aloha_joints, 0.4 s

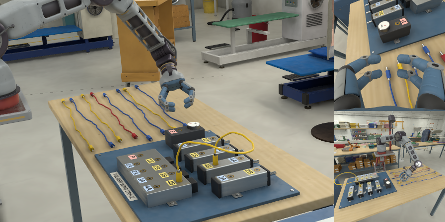R joints -21 72 68 -44 72 -115, 804 61 75, -7 -73 -68, -96 23 -16, 32, tips 18 -24 131, 18 24 130, -18 24 130, -18 -24 130. Torso joints 567. Base. Camera 151 -1615 661, 32 89 -31, 93 -36 -7
[-0.363, 1.262, 1.182, -0.768, 1.250, -2.006, 0.25, 0.018, -0.024, 0.131, 0.018, 0.024, 0.130, -0.018, 0.024, 0.130, -0.018, -0.024, 0.130, 0.567, 0.000, 0.000, 0.000]

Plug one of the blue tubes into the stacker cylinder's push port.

[-0.378, 1.411, 0.943, -0.735, 1.335, -2.269, 0.25, 0.018, -0.024, 0.131, 0.018, 0.024, 0.130, -0.018, 0.024, 0.130, -0.018, -0.024, 0.130, 0.567, 0.000, 0.000, 0.000]
